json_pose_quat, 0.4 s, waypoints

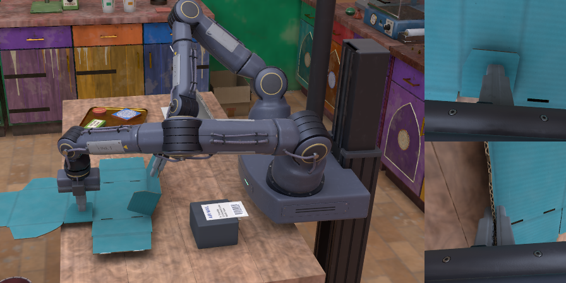R 439 -64 63, 41 6 -91, 91 -3 41, 3. L 654 69 43, 0 -18 -98, -100 0 0, 0. Base. Camera 525 1492 923, -15 -89 -44, -99 15 2
{"right": {"position": [0.439, -0.064, 0.063], "rotation": [0.123, 0.698, 0.684, 0.173], "gripper": 0.003}, "left": {"position": [0.654, 0.069, 0.043], "rotation": [0.066, 0.703, -0.705, 0.064], "gripper": 0.000}, "base": [0.000, 0.000, 0.000]}

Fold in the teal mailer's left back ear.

{"right": {"rotation": [0.116, 0.697, 0.686, 0.175], "gripper": 0.000}, "left": {"position": [0.656, 0.079, 0.103], "rotation": [0.070, 0.703, -0.704, 0.069]}, "base": [-0.001, 0.000, 0.000]}
